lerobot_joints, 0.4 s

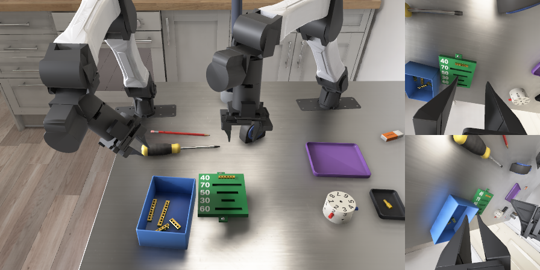R joints -9 25 79 85 51 -49, 390 -268 125, -2 65 -76, -59 61 53, 18. L joints 49 38 55 76 100 44, 349 -40 112, 25 -3 -97, 8 100 -1, 54. Camera 943 -164 595, -78 4 -62, 6 100 -1
{"right_j1.pos": -8.9, "right_j2.pos": 25.0, "right_j3.pos": 78.8, "right_j4.pos": 84.8, "right_j5.pos": 50.6, "right_j6.pos": -48.7, "right_grip.pos": 24, "left_j1.pos": 49.5, "left_j2.pos": 38.2, "left_j3.pos": 54.7, "left_j4.pos": 76.2, "left_j5.pos": 99.7, "left_j6.pos": 43.9, "left_grip.pos": 72}

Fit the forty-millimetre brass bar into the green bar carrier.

{"right_j1.pos": -8.9, "right_j2.pos": 25.0, "right_j3.pos": 78.8, "right_j4.pos": 84.8, "right_j5.pos": 50.6, "right_j6.pos": -48.7, "right_grip.pos": 24, "left_j1.pos": 49.5, "left_j2.pos": 38.1, "left_j3.pos": 55.2, "left_j4.pos": 76.2, "left_j5.pos": 99.7, "left_j6.pos": 43.9, "left_grip.pos": 71}
